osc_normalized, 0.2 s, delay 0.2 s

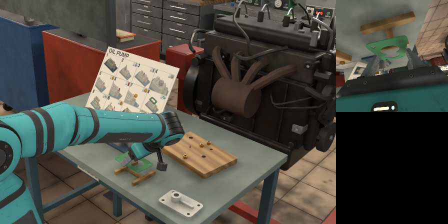R 449 177 894, -3 65 -76, -100 -4 0, 75. Camera -257 -671 1583, 64 64 -42, 71 -70 4

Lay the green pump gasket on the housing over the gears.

[0.122, 0.276, 0.153, 0.000, 0.000, 0.000, -0.18]
